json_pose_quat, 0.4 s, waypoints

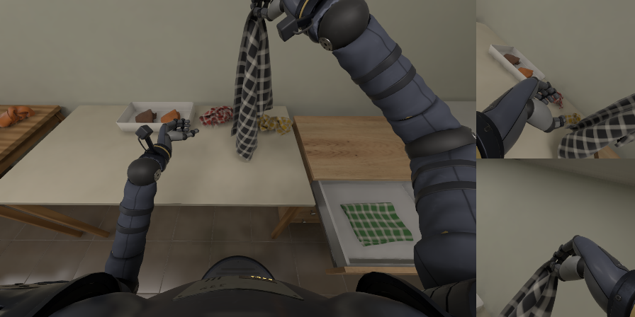R 654 -48 1385, 72 47 -51, 42 28 86, 0, tips 16 47 121, 20 59 126, 4 55 124, -13 52 122, -28 54 109. L 553 165 1100, 66 -71 -24, -73 -68 0, 39, tips 15 -20 124, 21 -74 125, 4 -74 125, -13 -74 122, -28 -76 109. Base. Head 0 52. Camera 125 0 1469, 62 0 -79, 0 -100 0
{"right": {"position": [0.654, -0.048, 1.385], "rotation": [0.237, 0.413, 0.763, 0.437], "gripper": 0.000, "thumb": [0.016, 0.047, 0.121], "index": [0.020, 0.059, 0.126], "middle": [0.004, 0.055, 0.124], "ring": [-0.013, 0.052, 0.122], "little": [-0.028, 0.054, 0.109]}, "left": {"position": [0.553, 0.165, 1.100], "rotation": [0.245, 0.722, -0.316, 0.564], "gripper": 0.039, "thumb": [0.015, -0.020, 0.124], "index": [0.021, -0.074, 0.125], "middle": [0.004, -0.074, 0.125], "ring": [-0.013, -0.074, 0.122], "little": [-0.028, -0.076, 0.109]}, "base": [0.000, 0.000, 0.000], "head": [-0.001, 0.907]}

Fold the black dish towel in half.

{"right": {"position": [0.654, -0.048, 1.386], "thumb": [0.021, 0.076, 0.104], "index": [0.020, 0.037, 0.116], "middle": [0.005, 0.047, 0.120]}, "left": {"rotation": [0.246, 0.722, -0.317, 0.564], "index": [0.021, -0.073, 0.125], "little": [-0.027, -0.076, 0.109]}, "head": [-0.001, 0.909]}
